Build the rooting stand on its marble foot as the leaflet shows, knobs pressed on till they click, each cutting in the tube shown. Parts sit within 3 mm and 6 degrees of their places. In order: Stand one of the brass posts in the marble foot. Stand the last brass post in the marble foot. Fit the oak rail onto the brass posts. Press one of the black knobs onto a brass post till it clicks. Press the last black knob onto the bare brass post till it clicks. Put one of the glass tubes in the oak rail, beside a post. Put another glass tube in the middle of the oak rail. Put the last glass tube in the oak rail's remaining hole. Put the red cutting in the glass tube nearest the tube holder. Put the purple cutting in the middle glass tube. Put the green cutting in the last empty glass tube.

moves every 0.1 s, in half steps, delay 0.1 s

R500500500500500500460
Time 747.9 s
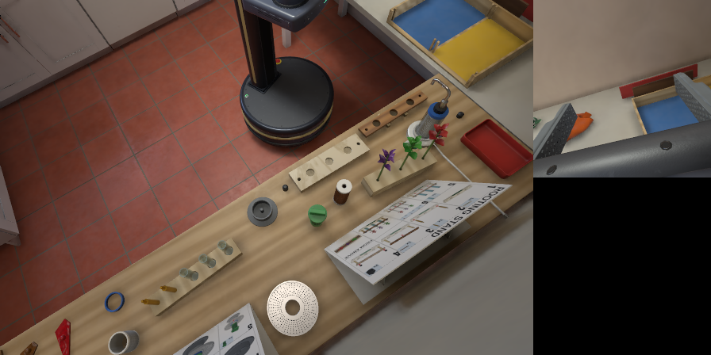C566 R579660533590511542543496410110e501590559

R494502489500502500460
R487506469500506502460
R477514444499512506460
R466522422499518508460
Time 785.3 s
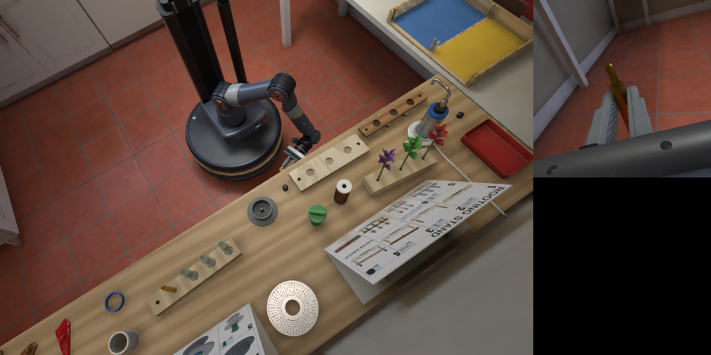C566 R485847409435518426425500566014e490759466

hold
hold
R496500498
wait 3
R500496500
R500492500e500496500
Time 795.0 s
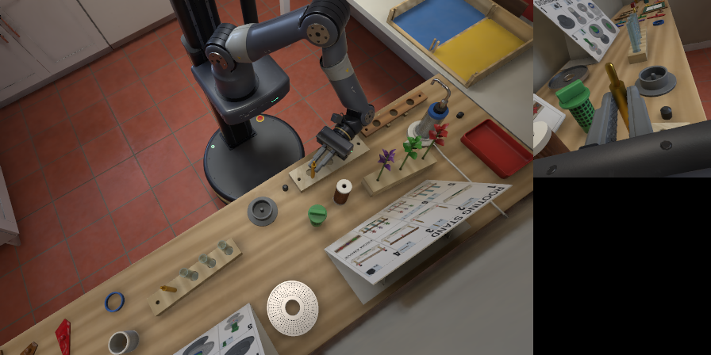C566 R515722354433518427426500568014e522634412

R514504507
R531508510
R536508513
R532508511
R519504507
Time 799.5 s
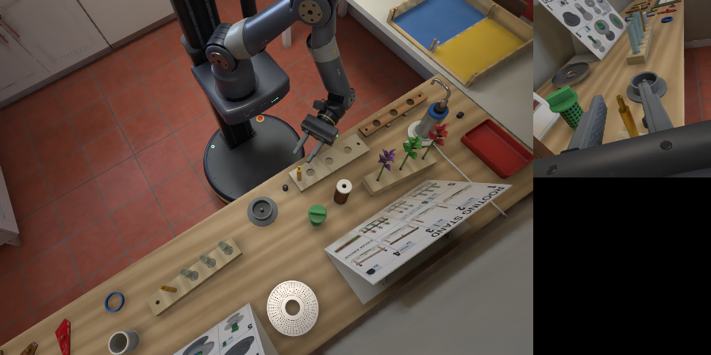C566 R503714360447523418416500554038e509616417

R442434449506486496500
R441438441506488496500
R441442437505490498500
R442446435505494498500
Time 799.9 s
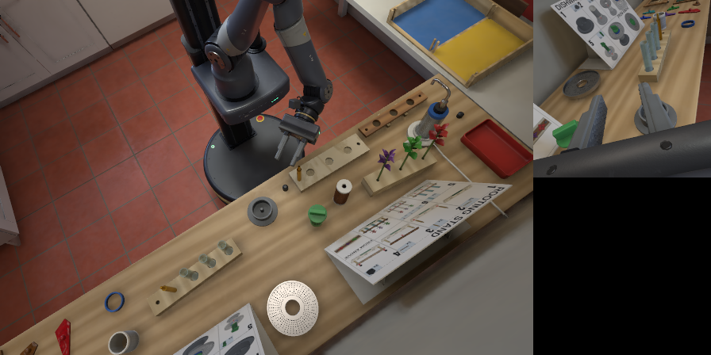C566 R491700347458529414410500544038e487603416

R441448432506494496500
R440448430506496496500
R443450429505496498500
R446454428505498498500
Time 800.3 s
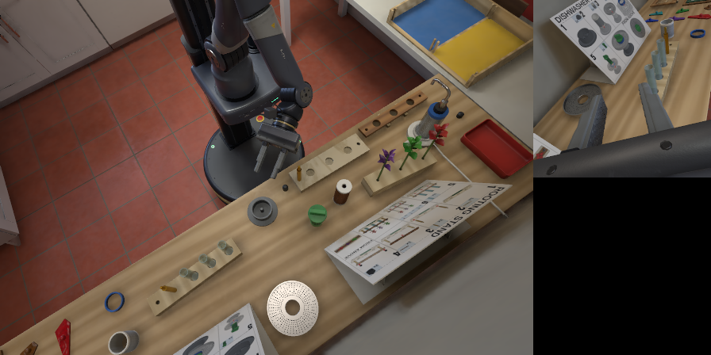C566 R478688332462534414409500541038e470596418

R445454425504500497500
R443456424504498497500
R441460424505498498500
R439466423506498496500
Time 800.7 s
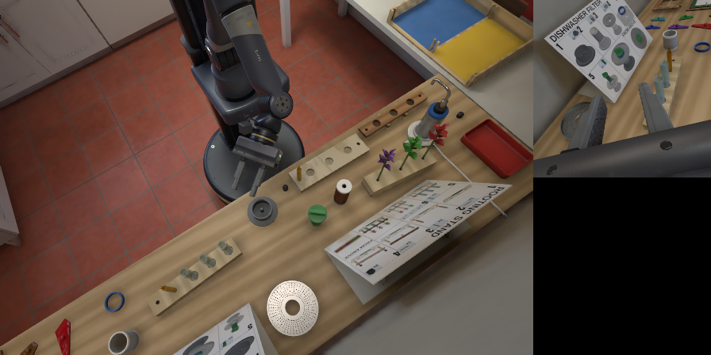C566 R466678316464537415408500539038e462594418

R437476422506496496500
R434488425508492497500
R430500427511488496500
R429514431512484494500
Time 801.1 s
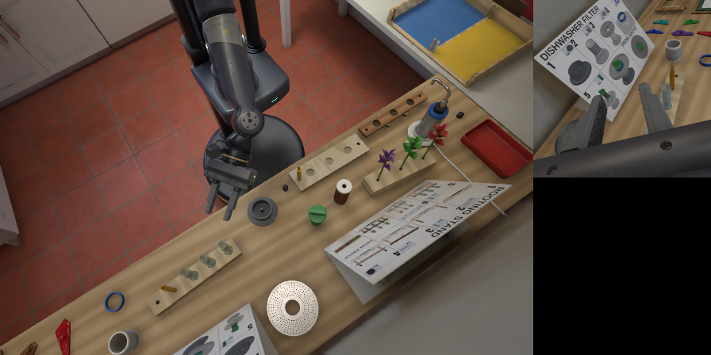C566 R451674299469543415406500535038e456596412

R428528437512482494500
R427542444512478497500
R428552451512476499500
R431562459510474498500
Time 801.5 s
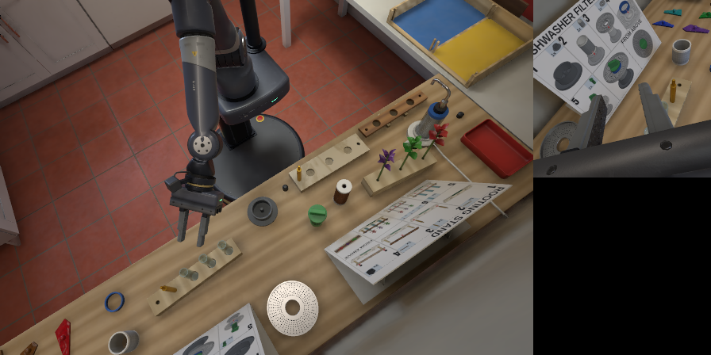C566 R435681285483551416402500520038e447601401

R433566464505474498500
R435570469503474499500
R439574474498472499500
R444576478497472501500
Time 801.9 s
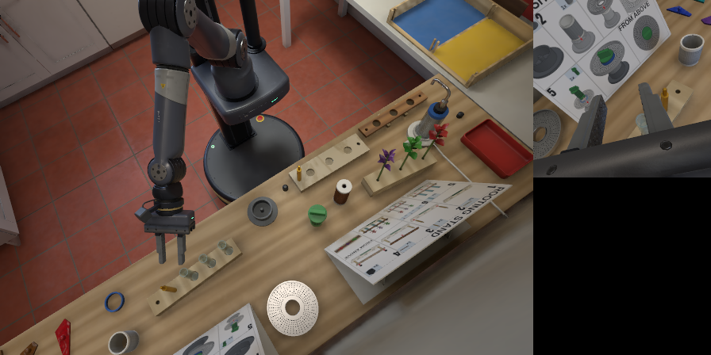C566 R421696277500555416400500500038e435611388

R446580483498472499500
R450582490500472500500
R452580493502474501500
R462566495502478501500
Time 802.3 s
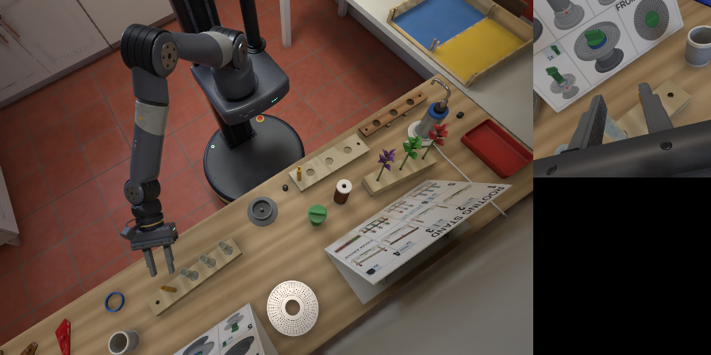C566 R409714274518554418402500479038e421626378

R474548499500486500500
R487526500500492500500
R495508502
hold
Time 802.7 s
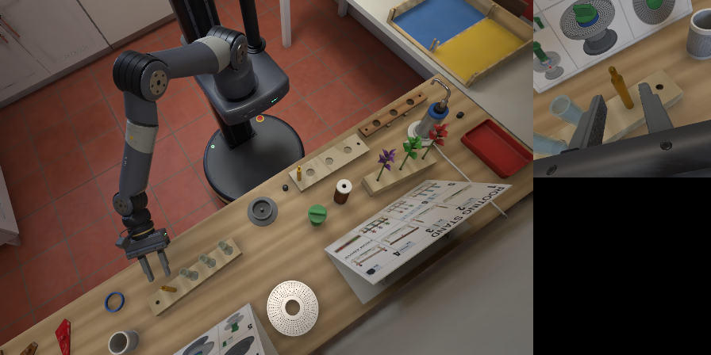C566 R404724273526555421405500469038e416632375

hold
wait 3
R504498502
hold
hold
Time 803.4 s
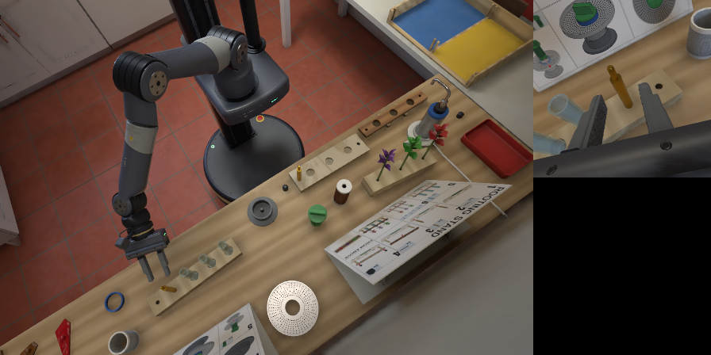C566 R404724273526555421405500469038e416632375

hold
R507508490
R513520477
R517530464
R519536460501500498500
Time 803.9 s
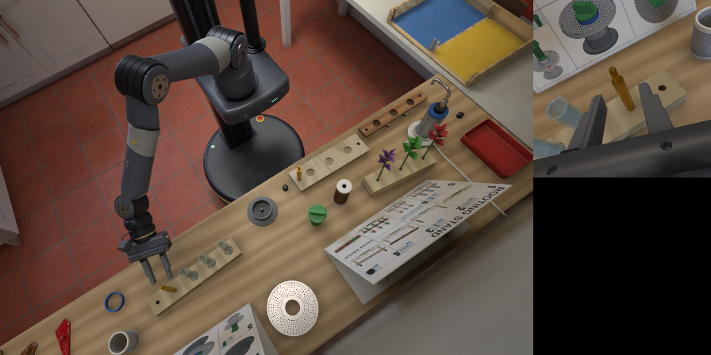C566 R406727270526555421405500469038e417637371

R516530466
R509520476
R504510486
hold
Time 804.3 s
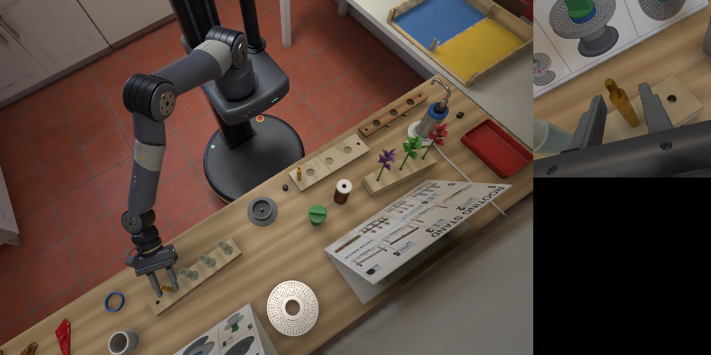C566 R409733263527555421405501469038e418644367

hold
R501498503500500500462
hold
hold
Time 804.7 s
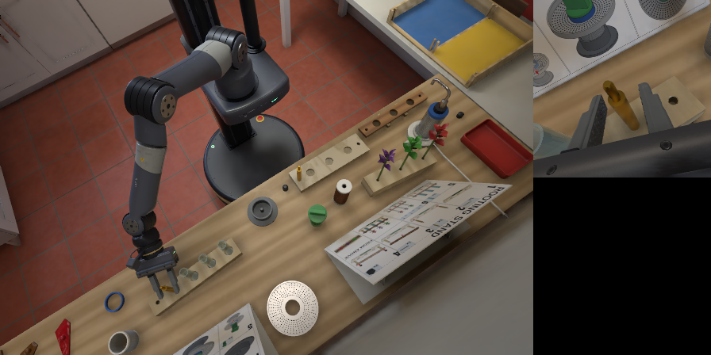C566 R409733262527555421405501469030e418644367

hold
hold
hold
R501494503
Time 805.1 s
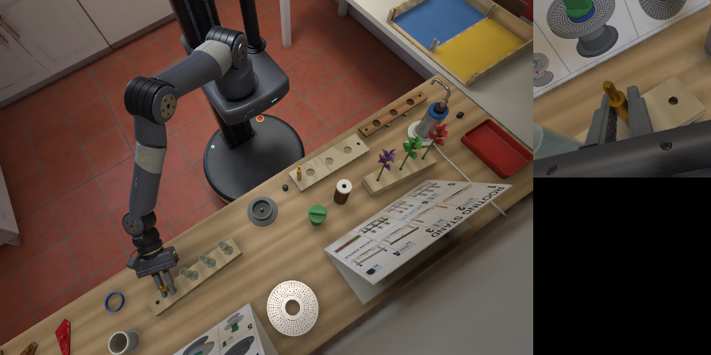C566 R409733262527555421405501469014e418644367

R501478503
R504460502
R513442500499498502500
R530434497
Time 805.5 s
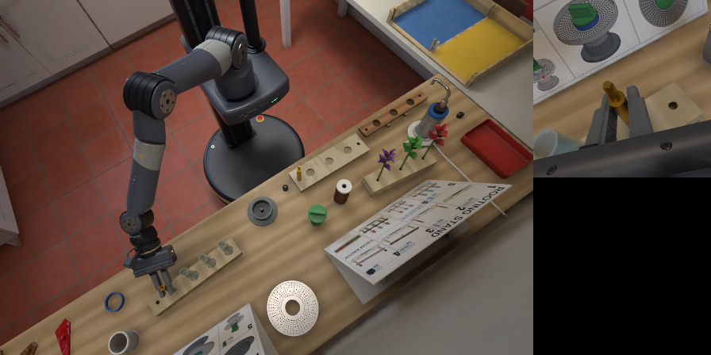C566 R410726262527555421405501468014e419639369

R562438491500494500500
R590456492500492500500
R602464504500488500500
R602464524500486500500
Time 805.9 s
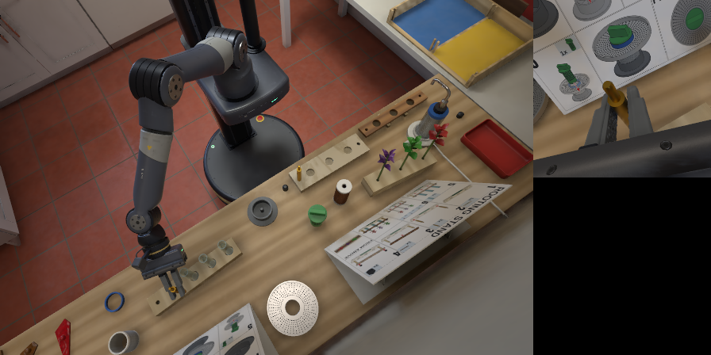C566 R427716261531556423407501463014e428631371

R598466542500484500500
R593470555498482499500
R589472564498482499500
R585472569500482500500
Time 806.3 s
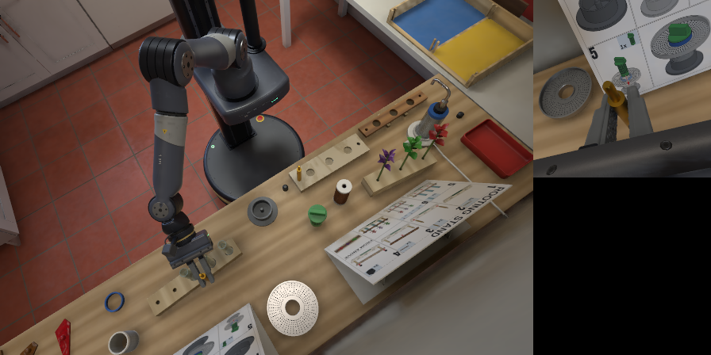C566 R448709272540555427412500452014e437620377

R582474574500482500500
R579476577500482500500
R576476578500480500500
R575476580501480498500
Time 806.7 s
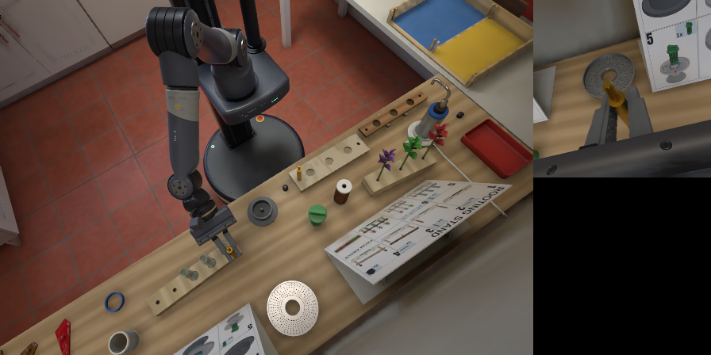C566 R466704288550555433420500440014e443610387

R572478582501482498500
R571478584500482500500
R573480585500480500500
R573484585500480500500
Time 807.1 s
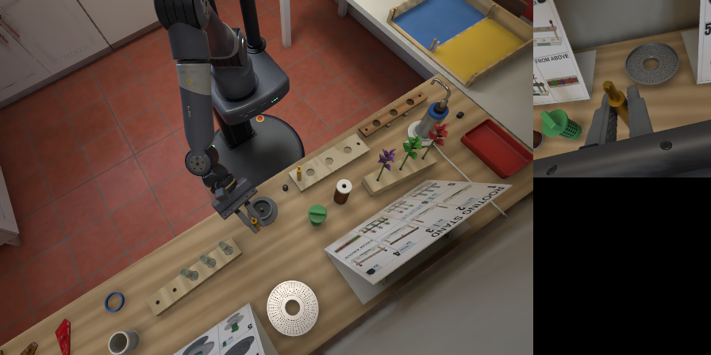C566 R482699306559555441429500430014e449603397

R573490585500478500500
R573494585500478500500
R571498584500478500500
R570502586502476501500
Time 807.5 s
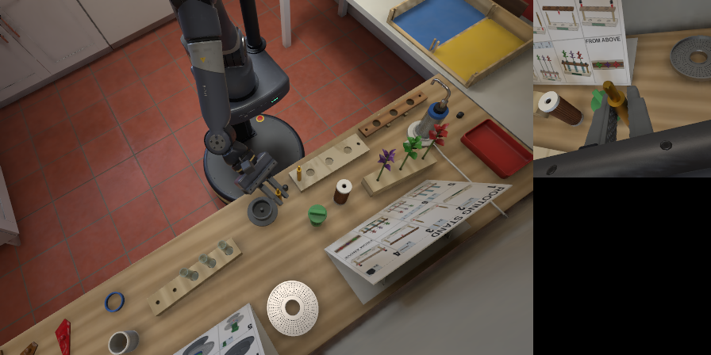C566 R498698325567555451441500419014e454598406

R570506586503476499500
R572510587501476498500
R572516587500474500500
R570520586500474500500
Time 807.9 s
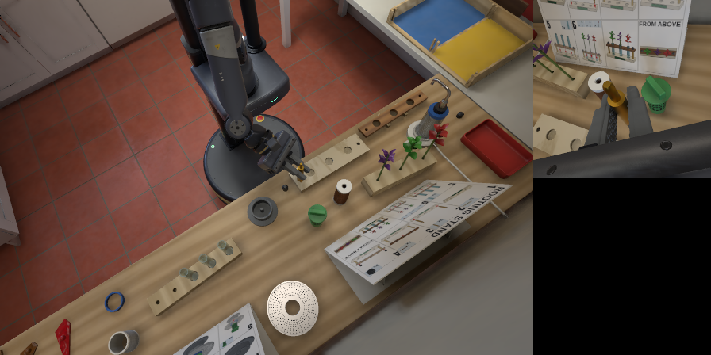C566 R514700344575556464457500410014e458597410

R568524585500474500500
R567528583500472500500
R567532583501472498500
R565534582501472498500
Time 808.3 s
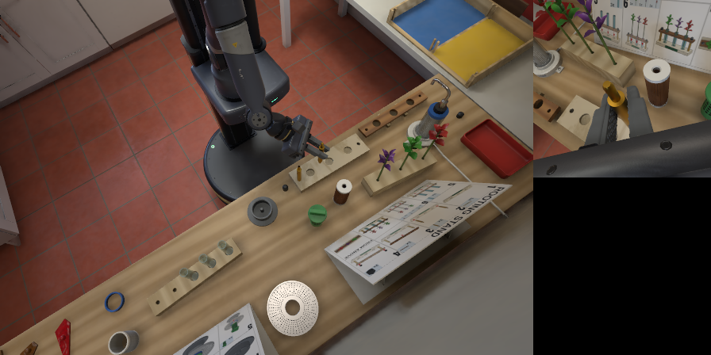C566 R529707363581555480476500403014e466598409

R564538581500472500500
R564542581500472500500
R562546580501470498500
R561546577501472498500
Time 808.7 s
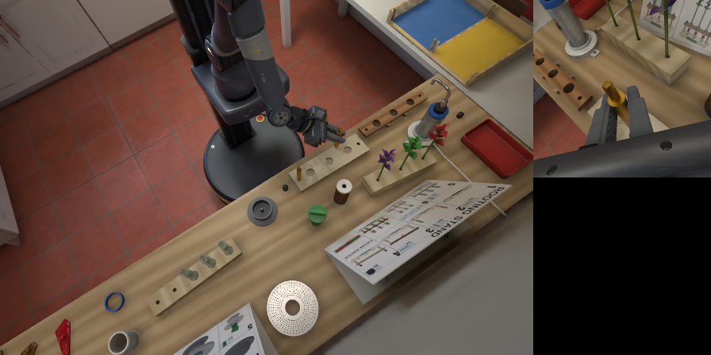C566 R544716381583555498497500400014e478604405

R558548574500472500500
R550546568500474500500
R538536551500480500500
R522522533500488500500
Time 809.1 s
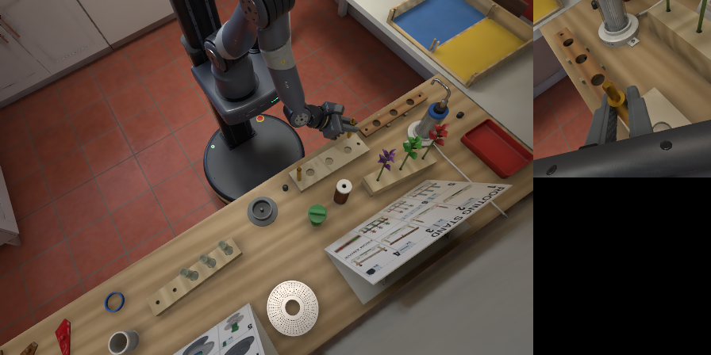C566 R555726395582555513515500401014e492611402

R510508516500494500500
hold
hold
hold
hold
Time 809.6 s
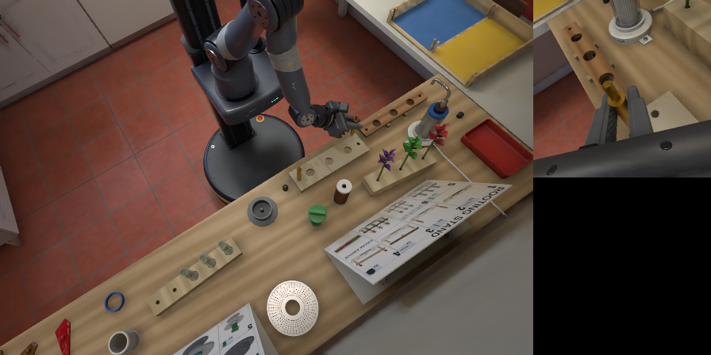C566 R557727397582555515518500402014e493612402

hold
R495500497
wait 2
R497498501
hold
R498498499
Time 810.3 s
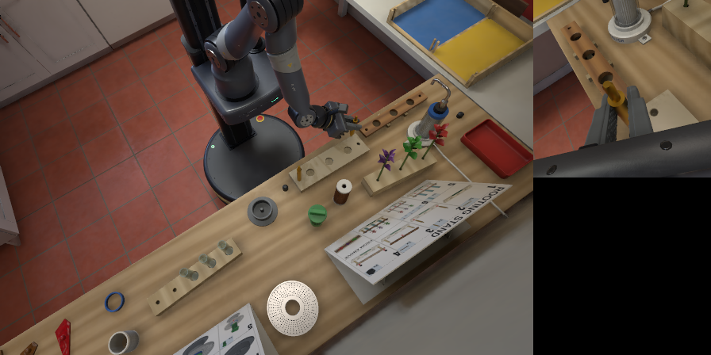C566 R556728397582555515518500402014e493613402

R507498490
R519498478
R525500470
R525502470501500498500
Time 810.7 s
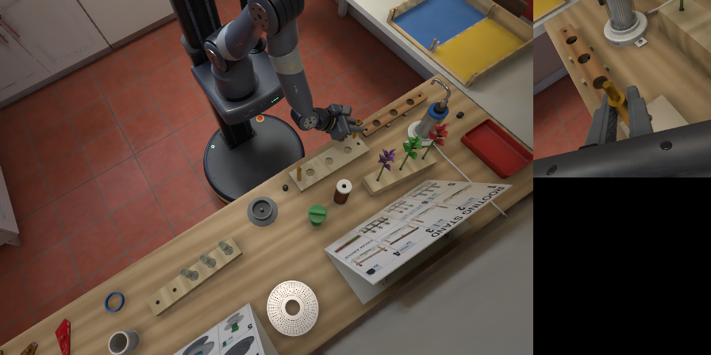C566 R560728393582555515518500402014e494614401

R516508481
R503516493
R498518499
R497518501
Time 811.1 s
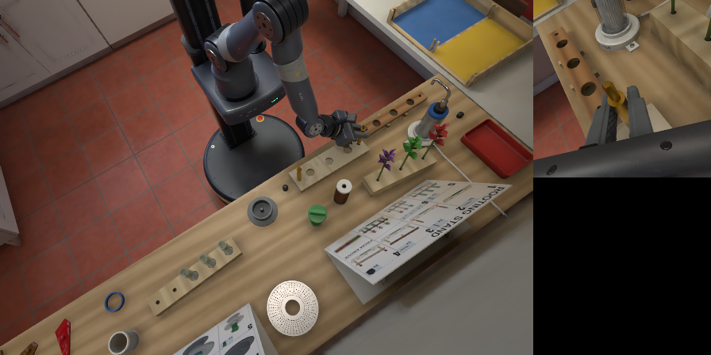C566 R562731390582555515518500402014e496617398

R499516502
R497514501
hold
R498500499
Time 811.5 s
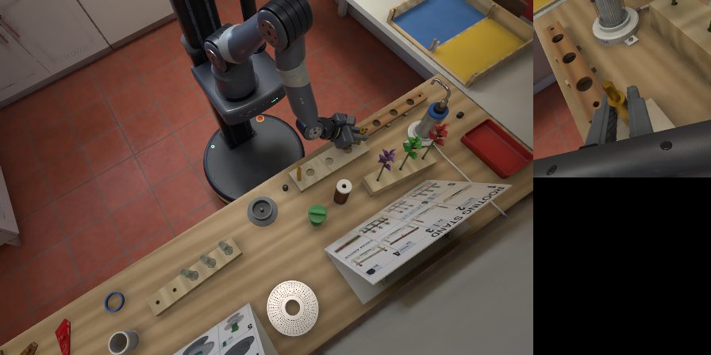C566 R562734390582555515518500402014e498620396

hold
hold
R497498501500500500517
hold
hold
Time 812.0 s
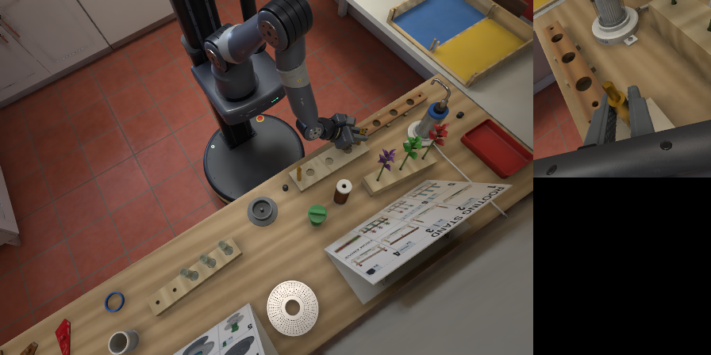C566 R562734390582555515518500402025e498620396

hold
R496498500
R485488499
R473474496
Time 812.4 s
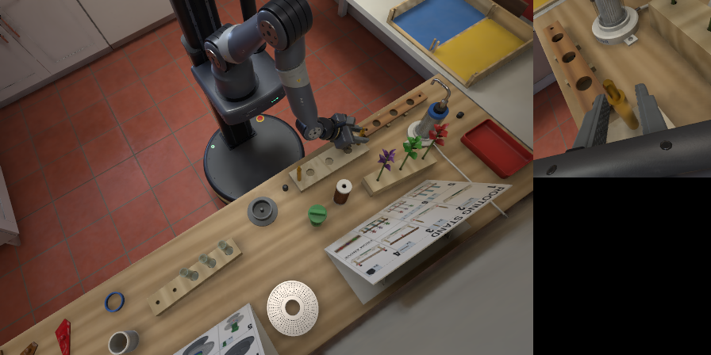C566 R561733390582555515518500402031e497619396

R462454495499498502500
R465440499501496503535
R502438514499492506500
R550446530498486510500
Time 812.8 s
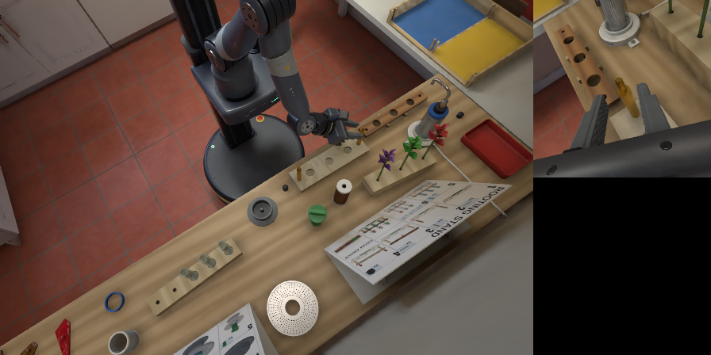C566 R556722390580557518521501402044e488609402

R578462541497482512500
R585480545494482513500
R583502548494480513500
R580524551495480515500
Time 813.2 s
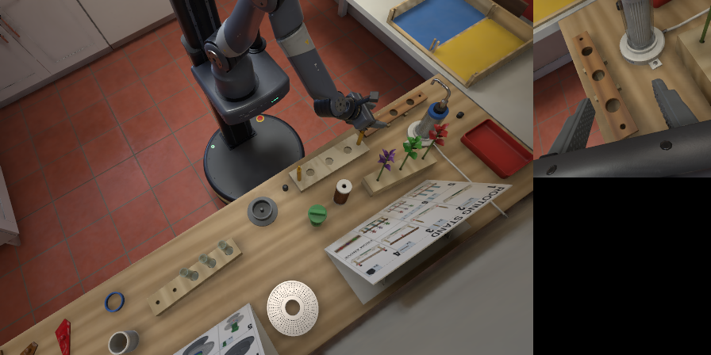C566 R574718400571566527535500406066e495608412

R569544555493480514500
R556556560494480513500
R543564558495482511500
R533564553494484508500
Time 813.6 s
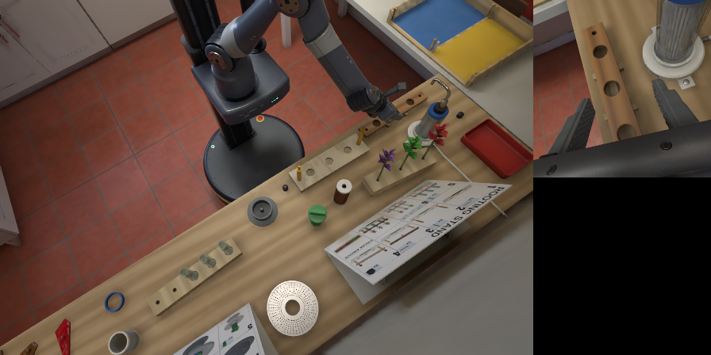C566 R588730413559574533549500413066e509617415

R518550542496488505500
R508530526498492504500
R501514512499496502500
hold
